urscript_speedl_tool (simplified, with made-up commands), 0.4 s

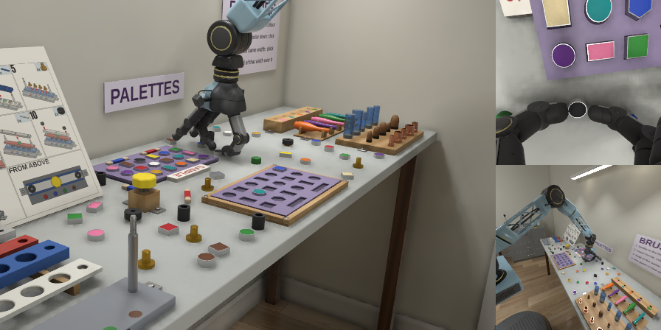R -48 370 1347, -4 100 4, -75 -6 66, 25, tips 0 -25 158, 30 123 159, 0 23 160, -30 123 159. Camera 375, 2 29 96, 100 -6 0

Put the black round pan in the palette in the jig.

speedl(in_tool([0.002, -0.001, 0.001, 0.00, 0.00, 0.00]), a=5)
rq_move(247)
set_thumb([0.000, 0.014, 0.000])
set_index([0.000, 0.000, 0.000])
set_middle([0.000, -0.013, 0.000])
set_ring([0.000, 0.000, 0.000])
